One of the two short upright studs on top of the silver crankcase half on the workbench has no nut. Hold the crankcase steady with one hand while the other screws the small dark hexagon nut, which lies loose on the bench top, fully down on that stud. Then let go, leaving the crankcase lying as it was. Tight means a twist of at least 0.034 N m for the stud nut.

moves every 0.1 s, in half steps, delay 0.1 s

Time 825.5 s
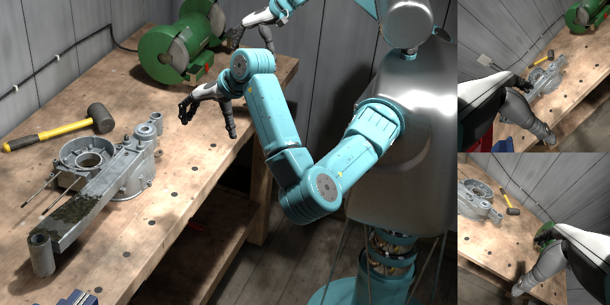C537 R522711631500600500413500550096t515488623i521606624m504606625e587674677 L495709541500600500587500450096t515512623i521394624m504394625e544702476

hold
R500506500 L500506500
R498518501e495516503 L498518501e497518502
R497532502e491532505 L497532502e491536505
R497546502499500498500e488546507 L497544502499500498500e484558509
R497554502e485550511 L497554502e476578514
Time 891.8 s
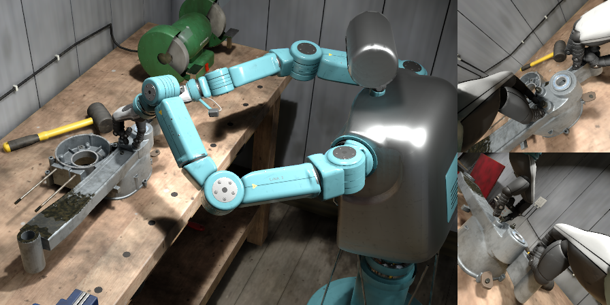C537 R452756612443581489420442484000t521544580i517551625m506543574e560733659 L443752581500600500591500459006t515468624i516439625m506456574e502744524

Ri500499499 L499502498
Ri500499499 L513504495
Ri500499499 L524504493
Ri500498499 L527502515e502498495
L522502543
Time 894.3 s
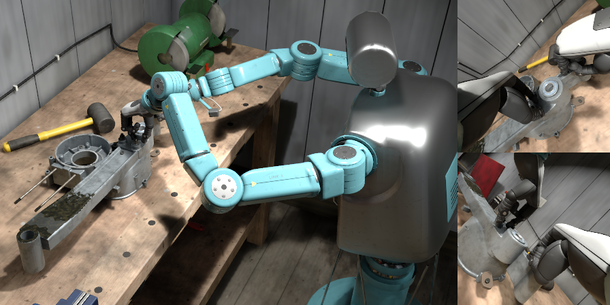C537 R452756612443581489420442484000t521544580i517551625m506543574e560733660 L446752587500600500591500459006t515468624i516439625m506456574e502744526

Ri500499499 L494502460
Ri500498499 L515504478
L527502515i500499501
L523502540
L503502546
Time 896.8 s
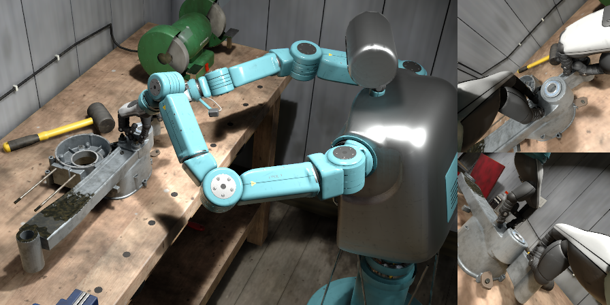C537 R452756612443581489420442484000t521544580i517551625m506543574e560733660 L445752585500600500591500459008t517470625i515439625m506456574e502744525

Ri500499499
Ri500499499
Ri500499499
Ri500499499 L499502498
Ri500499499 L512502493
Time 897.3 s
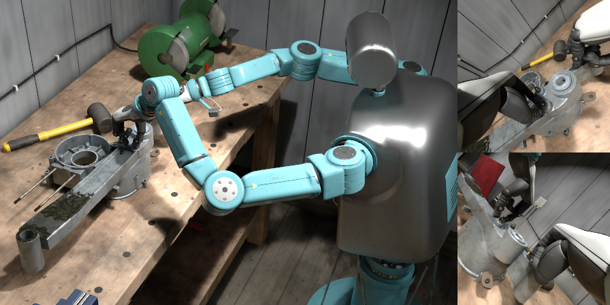C537 R452756612443581489420442484000t521544580i517551625m506543574e560733660 L443752581500600500591500459006t515468624i516439625m506456574e502744524

Ri500499499 L524502493
Ri500499499 L528502517
Ri500499499 L521502541
Ri500499499 L502504545
Ri500499499 L482504524i501506499
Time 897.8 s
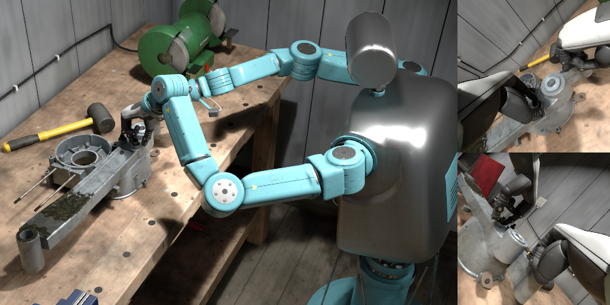C537 R452756612443581488420442484000t521544580i517551625m506543574e560733660 L448752587500600500591500459007t515468624i515437626m506456574e502745525

Ri500499499 L469502485
Ri500499499 L473502460
Ri500499499 L493502458
Ri500499499 L515502478i500499500
Ri500499499 L527502515
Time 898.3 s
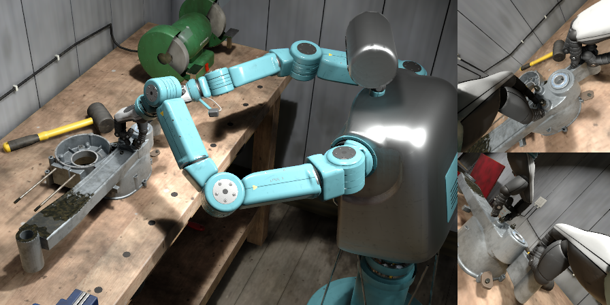C537 R452756612443581489420442484000t521544580i517551625m506543574e560733660 L446752580500600500591500459006t515468624i516439625m506456574e503745522

Ri500499499 L524502542
Ri500499499 L502504545
Ri500499499 L482504526i501507499
Ri500499499 L469502485i500503500e500490500
Ri500499499 L472502458i500501500e507492475
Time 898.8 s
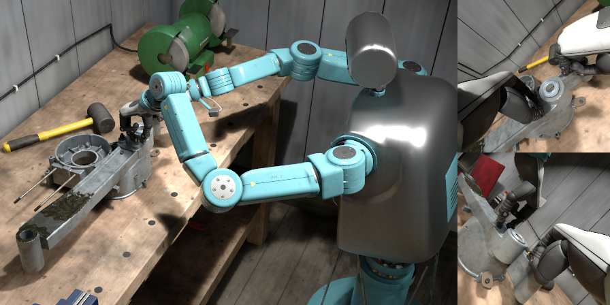C537 R452756612443581489420442484000t521544580i517551625m506543574e560733660 L445752586500600500591499459006t516469625i516439625m506456574e502744526

Ri500499499 L493502458
Ri500499499 L516504479
Ri500499499 L528502517
Ri500499499 L523502540
Ri500499499 L502504545
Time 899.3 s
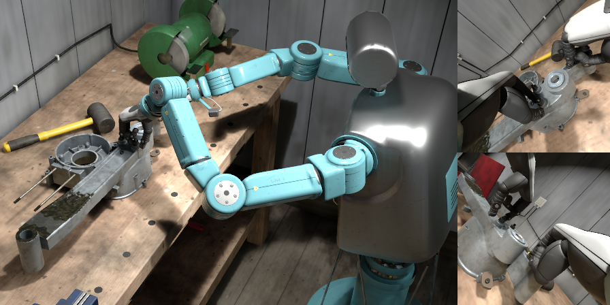C537 R451756612443581489420442484000t521544580i517550625m506543574e560733660 L448752584500600500592500460009t515468624i514433627m506456574e503744523

Ri500499499 L482504526i501507499
Ri500499499 L467502486i500503499
Ri500499499 L473502460i500501500
Ri500499499 L495502459i500499500
L515502478
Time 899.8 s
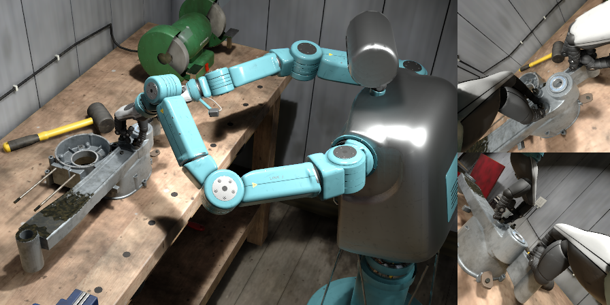C537 R452756612443581489420442484000t521544580i517551625m506543574e560733660 L445752581500600500591500459006t515469625i516439625m506456574e503744523

Ri500499499 L527502515
Ri500499499 L524504542
Ri500499499 L502504545
Ri500499499 L481504527i501507499
Ri500499499 L467502486
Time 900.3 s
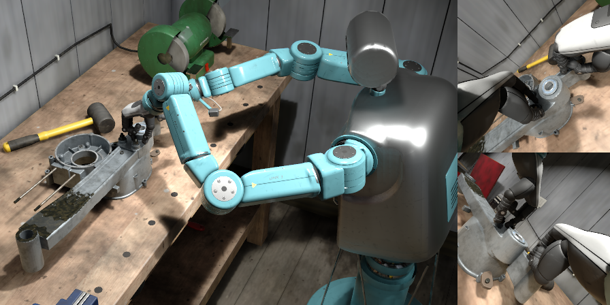C537 R452756612443581489420442484000t521544580i517551625m506543574e560733659 L447752587500600500591500459006t515468624i516438626m506456574e502744527

Ri500499499 L472502458i500501500
Ri500499499 L494502457
Ri500498499 L518502479i500499500
L527502515
L521502541e494496517
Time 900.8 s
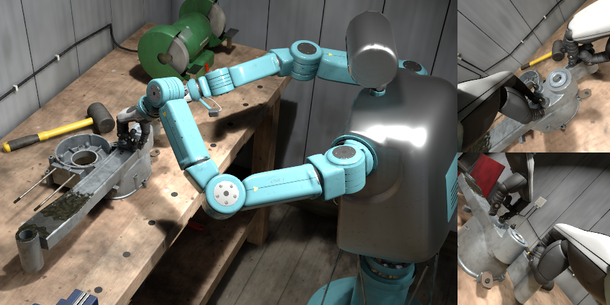C537 R452756612443581489420442484000t521544580i517551625m506543574e560733660 L447752581500600500591500460007t515468624i515436626m506456574e503745522

L502504545e491492528
Ri500499499 L483504528i501507499
Ri500499499 L469502485i500503499
Ri500499499 L472502458i500501500
Ri500499499 L493502458
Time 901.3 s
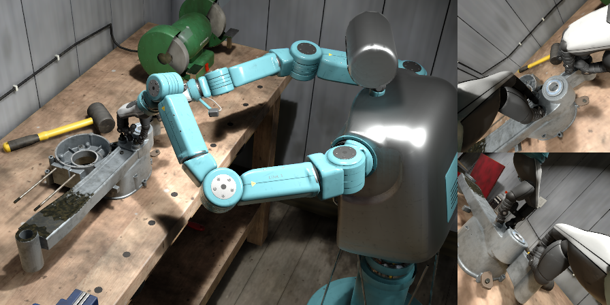C537 R452756612443581489420442484000t521544580i517551625m506543574e560733660 L444752583500600500591500459007t516470625i516439625m506456574e502744524

R496520497i500499499 L516504479i500499500
Ri500499499 L528502517
R497518499i500499499 L523502540
R497518499i500499499 L502504545
Ri500499499 L482504526i501507499
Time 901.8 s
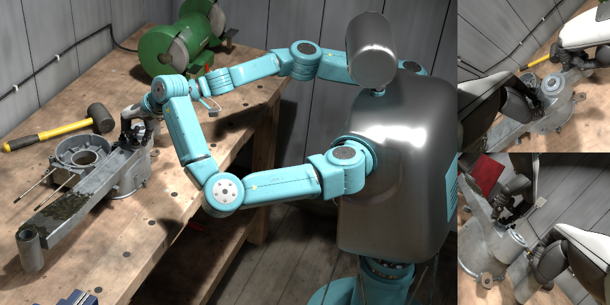C537 R452756612443581488420442484000t521544580i517551625m506543574e560733660 L448752586500600500591500459007t515468624i515436626m506456574e502744525

Ri500499499 L469502485
Ri500499499 L469502462i500501500
Ri500499499 L479502466
R496518497i500499499 Li500499500
Ri500499499
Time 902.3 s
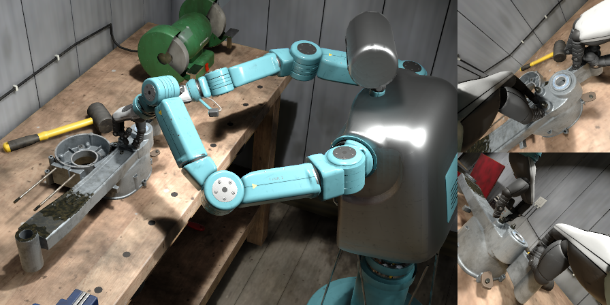C537 R452756612443581489420442484000t521544580i517551625m506543574e560733660 L443752581500600500591500459006t515468624i516439625m506456574e502744524

Ri500499499
Ri500499499 L499502498
Ri500499499 L512502493
Ri500499499 L524502493
Ri500499499 L528502517
Ri500499499 L522502543
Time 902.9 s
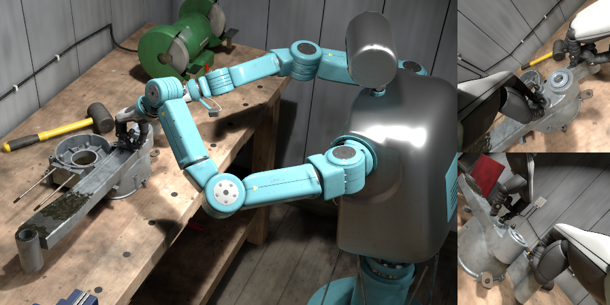C537 R452756612443581489420442484000t521544580i517551625m506543574e560733660 L447752581500600500591500459006t515468624i516438625m506456574e503745522

Ri500499499 L503504546
Ri500499499 L482504526i501507499
Ri500499499 L469502485e500490500
Ri500499499 L468502460i500501500e506492478
Ri500499499 L480502465
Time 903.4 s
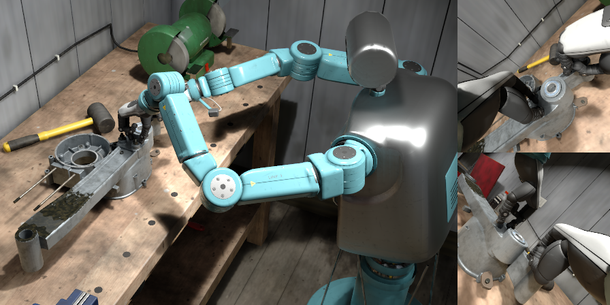C537 R452756612443581489420442484000t521544580i517551625m506543574e560733659 L445752585500600500591499459008t517470625i516439625m506456574e502743525

L489504485
hold
hold
L498494501
L499486503
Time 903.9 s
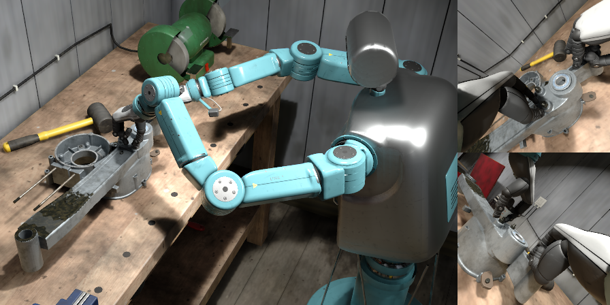C537 R452756612443581489420442484000t521544580i517551625m506543574e560733659 L443752581500600500591500459006t515468624i516439625m506456574e502743524

L502480508
L507478512
L510484513
Ri500498499 L506492510
L501498506
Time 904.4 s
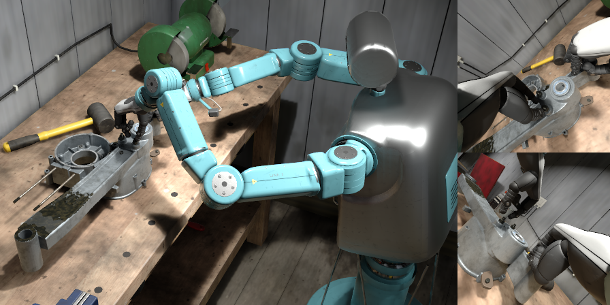C537 R452756612443581489420442484000t521544580i517551625m506543574e560733659 L445747584500600500591500459006t515468624i516439625m506456574e502741526

hold
hold
hold
Lt500501500i500497500
Lt500510502i500487502m499500510
Lt500524502i503472502m498486534
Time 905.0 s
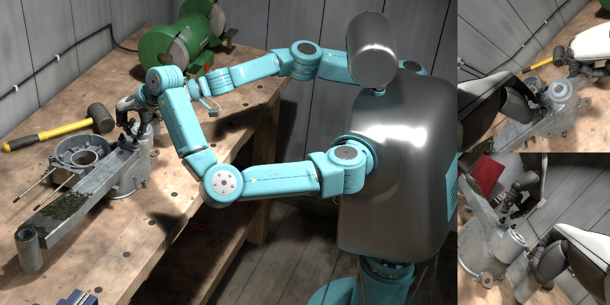C537 R452756612443581489420442484000t521544580i517551625m506543574e560733659 L445747584500600500591500459009t515470625i516435626m506457576e502741527

Ri500498499 Lt500537499i505466500m499458547
Ri500498499 Lt501532498i505473498m500446539
Ri500498499 Li506482497m502456518
Ri500498499 Li504490498m502478503
Ri500498499 Lt500505498m501486499
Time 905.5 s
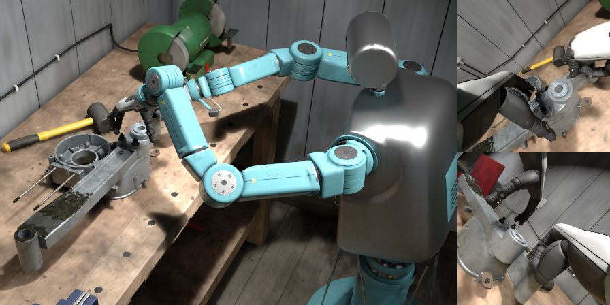C537 R452756612443581489420442484000t521544580i517551625m506543574e560733659 L445747584500600500591500459095t516509624i523396625m506402626e502741527

Ri500498499 Lt499503499
Ri500498499
Ri500498499
Ri500498499
Ri500498499
Ri500498499 L497502499500498500500t500490501i500505500m500506500
Ri500498499 L497502499500494500500t500485501i500511500m500512500
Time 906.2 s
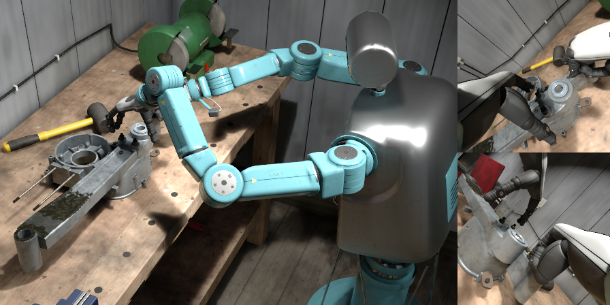C537 R452756612443581489420442484000t521544580i517551625m506543574e560733659 L445747584500600500591500459096t515512623i524396625m506394625e502741527

Ri500498499 L498502501500492500500t500485501i500510500m500512500
Ri500498499 L498502501500490500500t500488500i500506499m500512500
Ri500498499 L498502501500488500500t500487500i500507499m500512500
Ri500498499 L498502501500488500500t500487500i500511500m500512500
Ri500498499 L498502501500486500500t500488500i500511500m500512500
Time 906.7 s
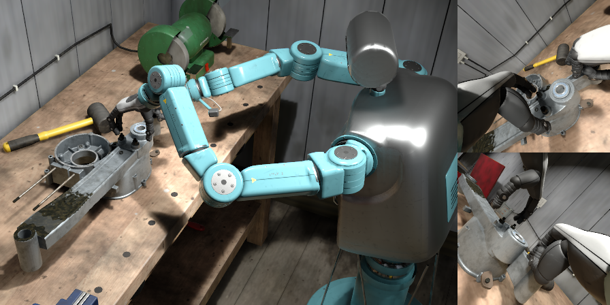C537 R452756612443581489420442484000t521544580i517551625m506543574e560733659 L445747584500600500595500468063t515490624i523411625m506413625e501741527

Ri500498499 L498504501500486500500t500490500i500512500m500512500
Ri500498499 L498504501500486500500t500491500i500512500m500512500
Ri500498499 L497502499499484498500t500491500i500512500m500512500
Ri500498499 L497502499499484498500t500495500i500509500m500507500
Ri500498499 L498502501500484500500t500497499i500502499m500502499
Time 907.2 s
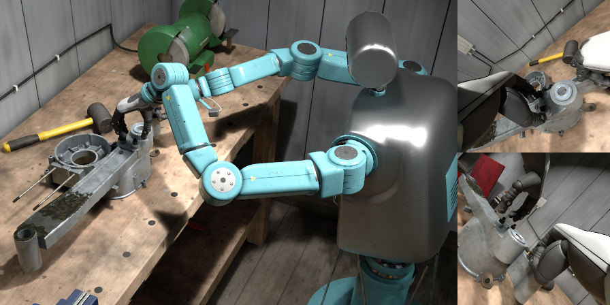C537 R452756612443581489420442484000t521544580i517551625m506543574e560733659 L445747584500600500598500481030t515475625i523430626m506431625e501740529

Ri500498499 L498502501500486500500t500499500i500502500m500502500
Ri500498499 L496502500500486500500m500501500
Ri500498499 L497504499500488500500t500497500i500503500m500502500
Ri500498499 L498502501500488500500t500499500
Ri500498499 L498502501500490500500t500498500
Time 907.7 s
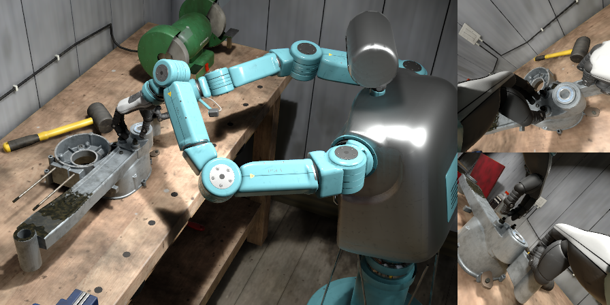C537 R452756612443581489420442484000t521544580i517551625m506543574e560733659 L446747584500600500600500494024t515472624i523433625m506434625e501740531

Ri500498499 L497502499500490500500t500495499i500503500m500502500
Ri500498499 L497502499t500499500i501500500m500499500
Ri500498499 Lt500496499i500502500m500502500
Ri500498499 Lt500501500i501500500m500501500
Ri500498499 Lt500498500i500502500
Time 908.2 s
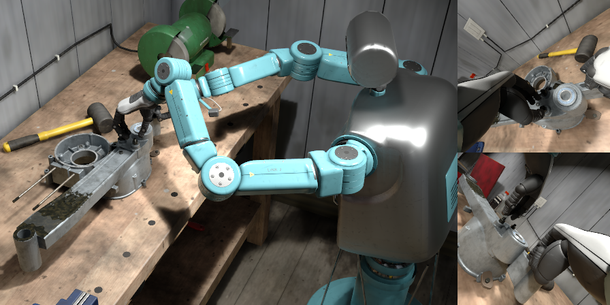C537 R452756612443581489420442484000t521544580i517551625m506543574e560733659 L446747584500600500600500499018t515469624i524436625m506436625e501740532

Ri500498499 Lt500502500i500500501
Ri500498499 Li499500500
Li500499500
Ri500497499 L496506500t500501501
L496516500
L496522500499504498500
L498522501
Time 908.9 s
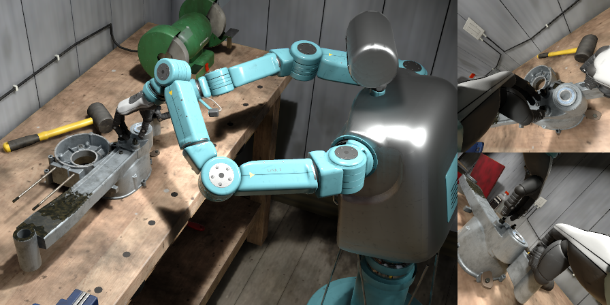C537 R452756612443581489420442484000t521544580i517551625m506543574e560733659 L445749584500600500600500499020t515471625i524435625m506436625e501741531

L498518501500504500500
L497514499500504500500
L496510500
hold
hold
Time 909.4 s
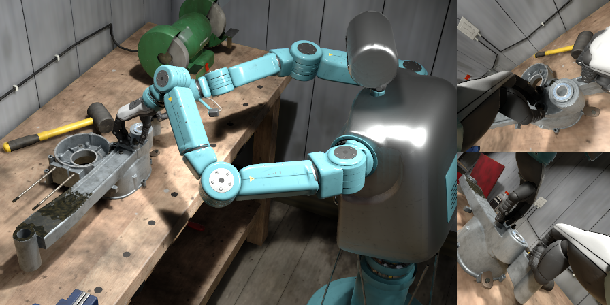C537 R452756612443581489420442484000t521544580i517551625m506543574e560733659 L445752584500600500600500496020t515471625i524435625m506436625e501743530

hold
Lt500494500i500505500m500504501
hold
Lt500494500i500506500m500505500
Lt500499500i500506500m500506500
Ri501497498 Lt500500499i500506500m500506500
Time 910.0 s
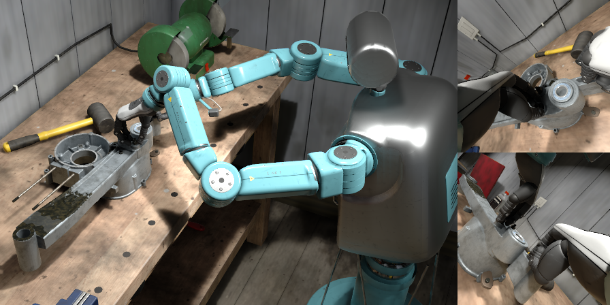C537 R452756612443581489420442484000t521544580i517551625m506543574e560733659 L445752584500600500600500496011t515467625i524442626m506441626e501743530

Li500506500m500501500
Lt500497499i500505500m500502499
Ri500497498 Lt501488497i499504498m500506497
Lt502481494i498506496m499509495
Lt502481494i498506496m499510495
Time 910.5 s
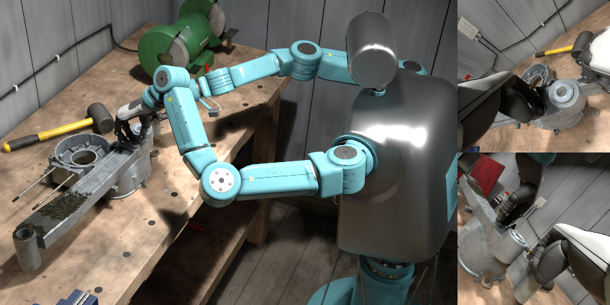C537 R452756612443581489420442484000t521544580i517550625m506543574e560733659 L445752584500600500600500496007t515466625i524447625m506442626e501743530

Li498506497
Lm500511495
Ri500498499 L497502499500500500500
Ri500498499
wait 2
L498502501500512500500
L498502501500524500500
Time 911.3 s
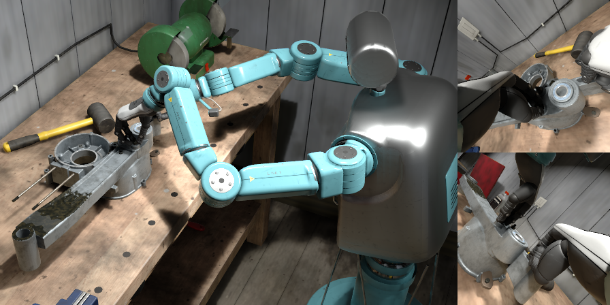C537 R452756612443581489420442484000t521544580i517550625m506543574e560733659 L445752584500600499600500495007t515466624i524447625m507441626e501743529

L498502501502528499500
L498502501501528497500
L498502501499530498500t500480493m499512494
L498502501500528500500t499478492i498509497m499514494e503496485
L498502501502520499500t499476491m499514493
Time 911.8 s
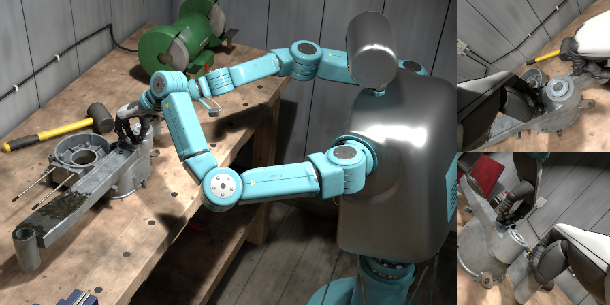C537 R452756612443581489420442484000t521544580i517550625m506543574e560733659 L445752584500600499595500469007t518465625i524446625m506441626e502743525

L497502502502514499500i497510496
L497502502500510500500t498477491
Ri500499499 L497502502499510498500
Ri500499499 L498502501499510498500
Ri500499499 L498502501502510499500
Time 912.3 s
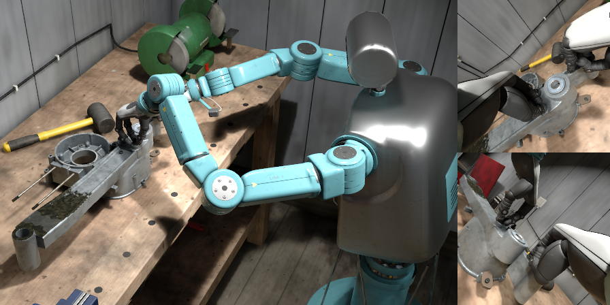C537 R452756612443581489420442484000t521544580i517550625m506543574e560733659 L445752584500600499591500458006t518465625i524445625m505442626e502743525

Ri500499499 L498502501502510499500
Ri500499499 L497502502499510498500t497477491
Ri500499499 L497502502499510498500
Ri500499499 L498502501502510499500
Ri500499499 L498502501502510499500t496477491
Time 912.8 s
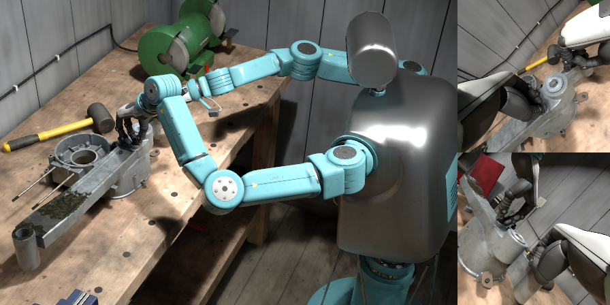C537 R452756612443581489420442484000t521544580i517550625m506543574e560733659 L445752584500600499587500451006t518465625i524445625m505442626e502744524

Ri500499499 L498502501500510500500
Ri500499499 L497502502499510498500
Ri500499499 L498502501500500500500t495477490
hold
hold
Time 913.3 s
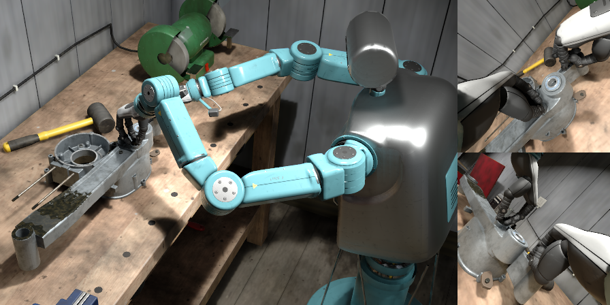C537 R452756612443581489420442484000t521544580i517550625m506543574e560733660 L445752584499600499585501447006t518464625i524445625m505442626e502744524

Lt494478490
Ri500500499
Ri500500499 Lt495481492i498510496m500511494
Ri500500499 Lt497492498i499504499m500505498
Ri500500499 Lt501500500i500499500m500499500
Ri500500499 Lt500501500
Ri500500499 Lt500502500i500498500m500498500
Ri500500499 Lt500502500i500498500m500497500
Ri500500499 Lt500504500i500495500m500495500
